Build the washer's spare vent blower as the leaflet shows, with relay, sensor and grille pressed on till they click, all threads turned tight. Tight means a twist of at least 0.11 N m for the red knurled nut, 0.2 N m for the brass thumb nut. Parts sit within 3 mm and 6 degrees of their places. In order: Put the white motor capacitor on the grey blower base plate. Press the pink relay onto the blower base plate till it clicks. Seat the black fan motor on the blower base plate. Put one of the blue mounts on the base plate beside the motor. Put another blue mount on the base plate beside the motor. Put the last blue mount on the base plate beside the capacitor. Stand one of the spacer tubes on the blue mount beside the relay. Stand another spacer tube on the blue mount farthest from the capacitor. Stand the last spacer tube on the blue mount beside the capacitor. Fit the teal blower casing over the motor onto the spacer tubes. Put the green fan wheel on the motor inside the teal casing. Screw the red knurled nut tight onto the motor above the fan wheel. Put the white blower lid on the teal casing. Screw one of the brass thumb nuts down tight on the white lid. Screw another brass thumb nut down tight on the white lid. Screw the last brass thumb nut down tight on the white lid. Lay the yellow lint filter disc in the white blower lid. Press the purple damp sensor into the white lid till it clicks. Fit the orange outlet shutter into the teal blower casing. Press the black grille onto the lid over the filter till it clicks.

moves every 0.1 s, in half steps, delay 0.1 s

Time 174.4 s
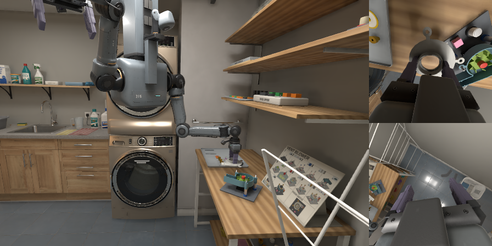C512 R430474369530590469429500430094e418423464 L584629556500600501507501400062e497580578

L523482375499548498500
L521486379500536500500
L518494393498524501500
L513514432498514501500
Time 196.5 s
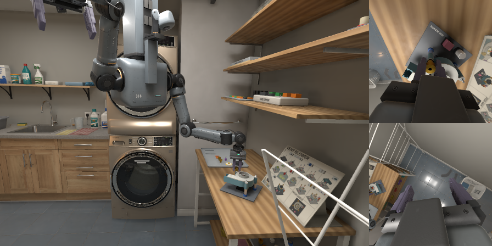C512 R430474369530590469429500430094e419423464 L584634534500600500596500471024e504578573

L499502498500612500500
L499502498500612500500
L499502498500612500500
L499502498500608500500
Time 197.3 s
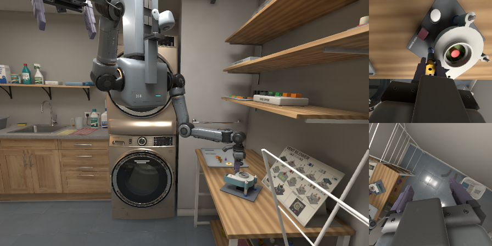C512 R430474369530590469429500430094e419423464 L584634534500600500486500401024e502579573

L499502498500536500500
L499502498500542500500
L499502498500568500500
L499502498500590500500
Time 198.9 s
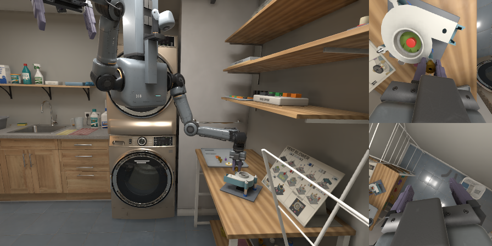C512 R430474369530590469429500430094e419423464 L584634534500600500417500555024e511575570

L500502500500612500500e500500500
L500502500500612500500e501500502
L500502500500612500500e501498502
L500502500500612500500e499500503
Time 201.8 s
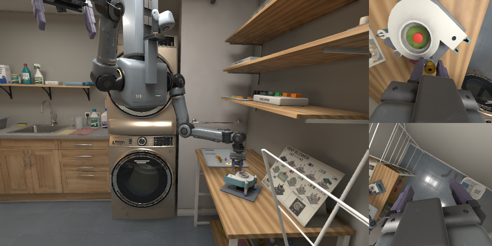C512 R430474369530590469429500430094e418423464 L584635533500600500400500505034e502579572

L502500499500386500500
L500500500500386500500
L500500500500386500500
L500500500500386500500
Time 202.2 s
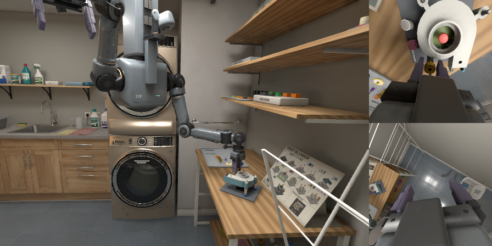C512 R430474369530590469429500430094e418423464 L584635534500600499432500427034e502579573

L502498499500386500500e518492491
L500500500500386500500
L500500500500388500500
L499502503501388502500
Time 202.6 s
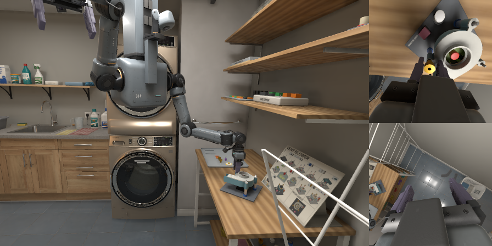C512 R430473369530590469429500430094e419423464 L584635533501600499512499401034e505578571

L501500502501386502500
L502498499500386500500
L500500500500386500500
L500500500500386500500e512494490
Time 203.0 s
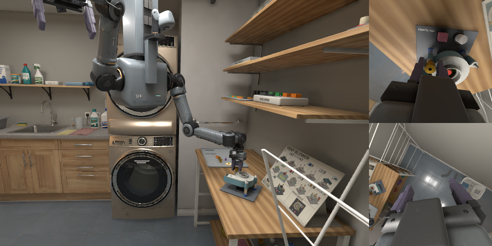C512 R430474369530590469429500430094e419423464 L584635534501600500589499455034e510575566

L499500498501388502500e506498501
L498502501501386502500e502500503
L500500500500386500500e501500502
L500500500500386500500e500500500
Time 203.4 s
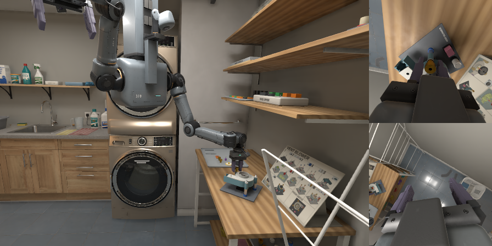C512 R430474369530590469429500430094e419423464 L584635533500600501596500528034e511575566

L500500500500386500500e500500500
L500500500500386500500e502498499
L500500500500386500500e502498499
L500500500500392500500e502498496
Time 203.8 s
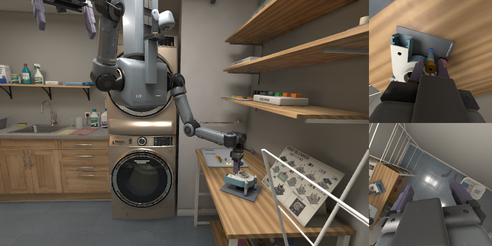C512 R430474369530590469429500430094e418423464 L584635533499600500531500595034e511575566

L500500500500434500500
L500500500500476500500
hold
hold
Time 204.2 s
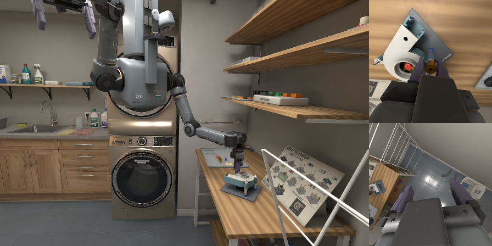C512 R430474369530590469429500430094e418423464 L584635534499600500501500600034e512574565

L500500500500502500466
hold
L500500500500504500500
L500500500500512500500
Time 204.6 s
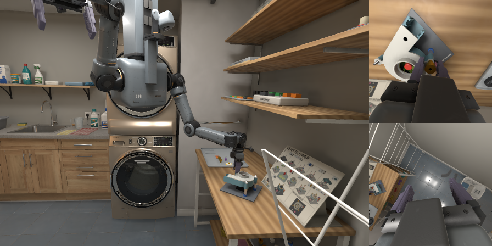C512 R430474369530590469429500430094e418423464 L584635534499600500502500600034e512574565

L500500500500550500500
L499500498500590500500
L500500500500610500500
L500500500500614500500
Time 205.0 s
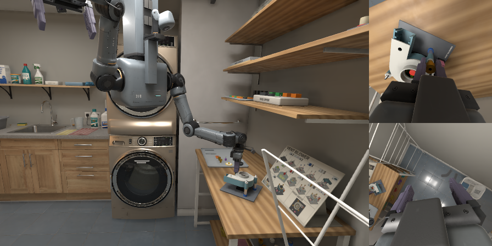C512 R430474369530590469429500430094e418423464 L584635534499600500557500582024e509576569

L500500500500614500500
L500500500500612500500
L500500500500612500500
L500500500500612500500
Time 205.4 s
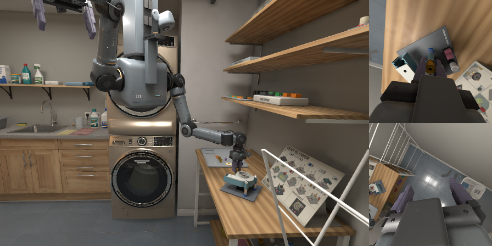C512 R430474369530590469429500430094e418423464 L584635534500600501598500521024e506577571

L500500500500612500500
L500500500500612500500
L500500500500612500500
L500500500500614500500
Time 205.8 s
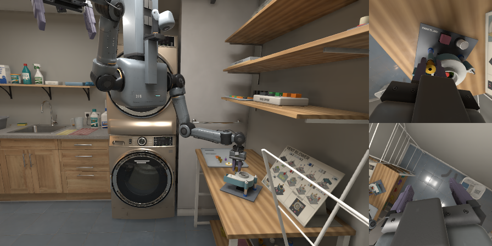C512 R430474369530590469429500430094e418423464 L584635534500600501580500440024e503578573

L502500499500614500500
L502500499500612500500
L502500499500612500500
L501500497500612500500
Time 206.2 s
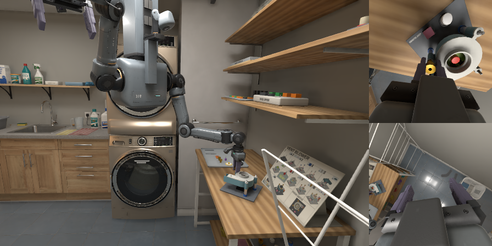C512 R430474369530590469429500430094e418423464 L584635534501600500496500400024e502579573

L501500497500612500500
L499500498500614500500
L499500498500614500500e519492492
L499500498500612500500
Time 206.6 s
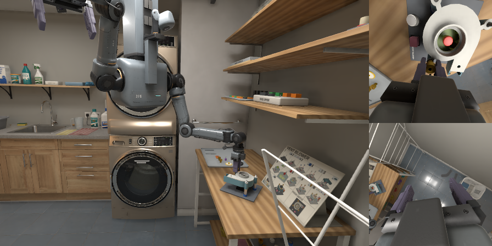C512 R430474369530590469429500430094e418423464 L584635534501600500429500429024e503578573

L499500498500612500500
L499500498500614500500
L499500498500614500500
L499500498500612500500
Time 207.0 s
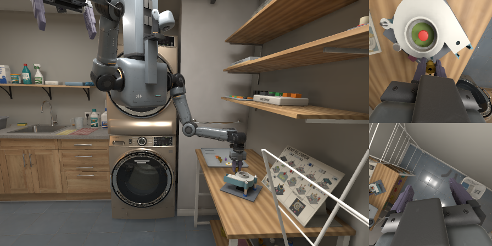C512 R430474369530590469429500430094e419423464 L584635534500600499400500508024e508576571

L499500498500612500500e525490498
L499500498500612500500e511496498
L499500498500612500500e503498498
L499500498500612500500e502498499
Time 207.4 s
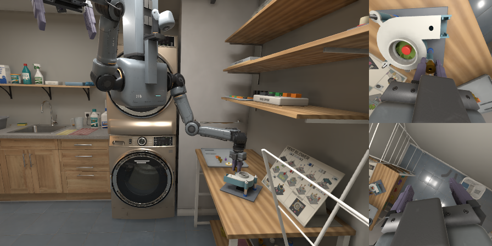C512 R430474369530590469429500430094e419423464 L584635534500600500440500580024e513575571

L499500498500612500500e500500500
L499500498500612500500e500500500
L500500500500612500500e500500500
L500500500500614500500e498500501
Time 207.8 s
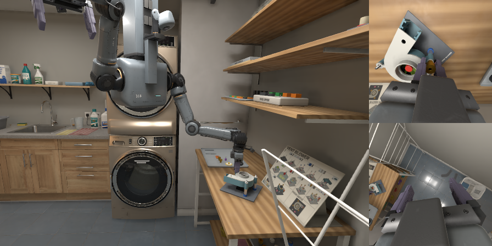C512 R430474369530590469429500430094e419423464 L584635534499600500521500598024e514574571

L500500500500614500500e504500502
L500500500500604500500e507498503
L500500500500564500500
L500500500500524500500
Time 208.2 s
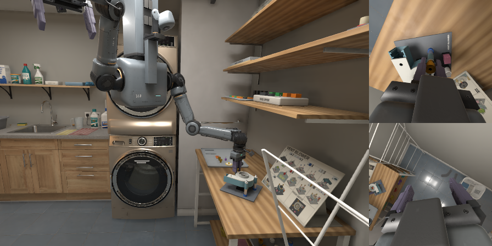C512 R430474369530590469429500430094e419423464 L584635534499600501584500554024e514574571

hold
hold
L500500500500498500510
hold
L500500500500496500500
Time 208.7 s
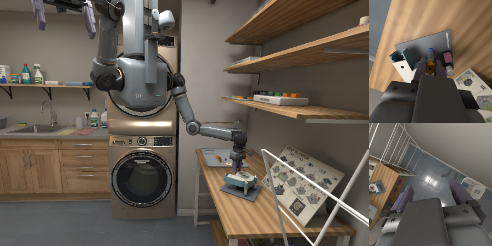C512 R430474369530590469429500430094e419423464 L584635534500600501587500550024e515574571

L500500500500488500500
L500500500500450500500
L500500500500408500500
L497502499500390500500
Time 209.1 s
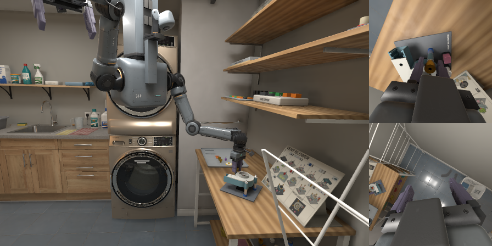C512 R430474369530590469429500430094e419423464 L584635534499600500576500564034e514574571

L500500500502386499500
L500500500502386499500
L499500498500386500500
L500500500500388500500
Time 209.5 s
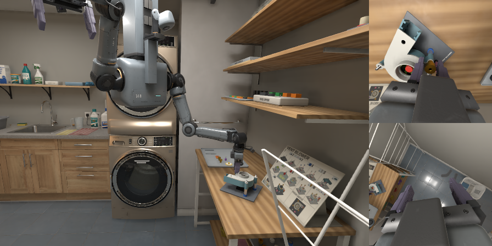C512 R430474369530590469429500430094e419423464 L584635534499600500491500600034e506577571

L502500499500388500500
L500500500502386499500
L498500501502386499500
L500500500500386500500
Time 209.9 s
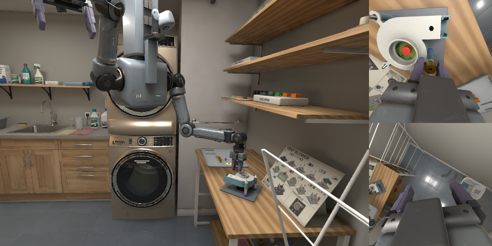C512 R430474369530590469429500430094e419423464 L584635533499600500425499566034e504578572

L502500499500388500500
L500500500500386500500
L501500502502386499500
L500500500502386499500
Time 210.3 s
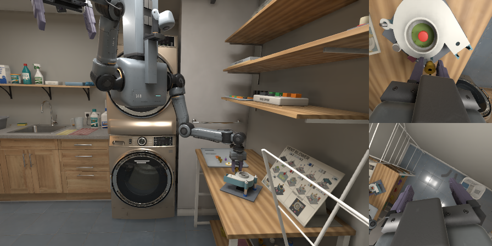C512 R430474369530590469429500430094e419423464 L584635533499600499401499485034e502578573

L502500499500386500500
L500500500500388500500
L500500500500388500500
L500500500500386500500
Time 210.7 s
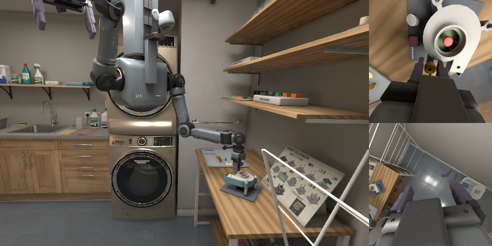C512 R430474369530590469429500430094e419423464 L584635533500600499447500415034e503578573

L500500500500386500500e520494487
L501500502500386500500
L500500500500386500500
L500500500501386502500
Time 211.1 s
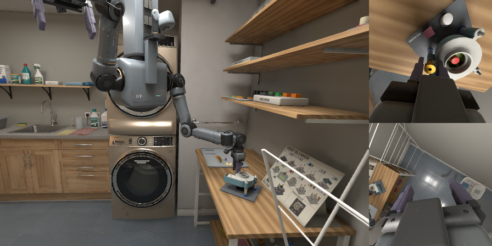C512 R430474369530590469429500430094e419423464 L584635533501600500530499405034e506577570

L502498499501388502500
L500498500500388500500e516490485
L498500501500386500500e507496493
L497502499500386500500e503498498
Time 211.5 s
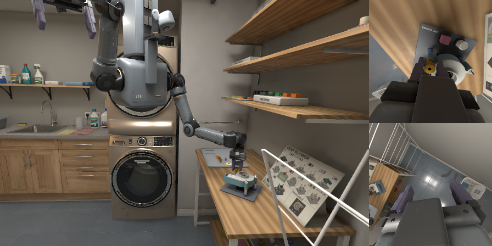C512 R430474369530590469429500430094e419423464 L584635534500600500596500471034e511575566

L500500500500386500500e501500502
L500500500500386500500e501500502
L500500500500386500500e501500502
L500500500500386500500e500498500
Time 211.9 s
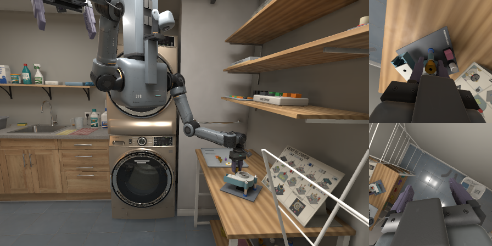C512 R430474369530590469429500430094e418423464 L584635534500600501589500545034e511575566

L500500500500386500500e502498499
L500500500500386500500e502498499
L500500500500394500500e504496492
L500500500500432500500
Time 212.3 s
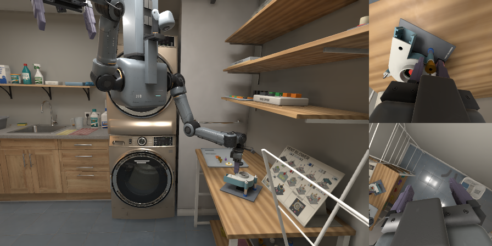C512 R430474369530590469429500430094e418423464 L584635533500600500524500597034e511574566

hold
L500500500
hold
L500500500500500500465
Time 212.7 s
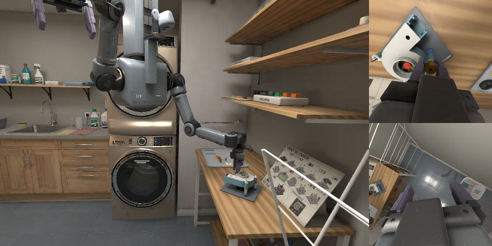C512 R430474369530590469429500430094e419423464 L584635534500600500494500600034e512574564

L500500500
L500500500500502500500
L500500500500504500500
L500500500500506500500
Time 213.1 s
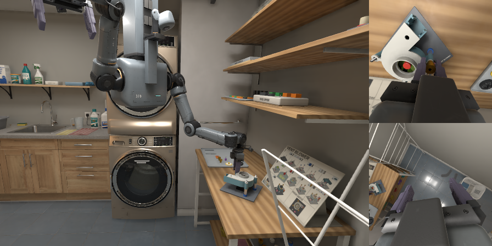C512 R430474369530590469429500430094e419423464 L584635534500600500494500600025e512574564

L500500500500518500500
L500500500500530500500
L500500500500536500500
L500500500500536500500
